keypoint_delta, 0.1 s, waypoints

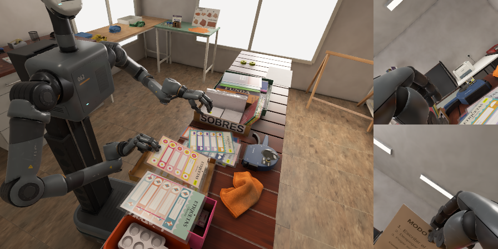R -99 606 590, 94 18 -30, 17 -98 -5, 0, tips 17 43 123, 24 55 125, 6 54 124, -14 42 56. L 117 580 837, 60 76 -26, -70 65 30, 30, tips 17 -23 124, 26 -70 125, 6 -70 125, -13 -40 67. Base. Camera 1662, 3 63 78, 100 -4 0

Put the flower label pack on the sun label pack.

R502522497494525507498527505t505529485i499482492m500485491r500499501 L500500499497502504504497501t500500500i500500500m500500500r500500500 B500500500
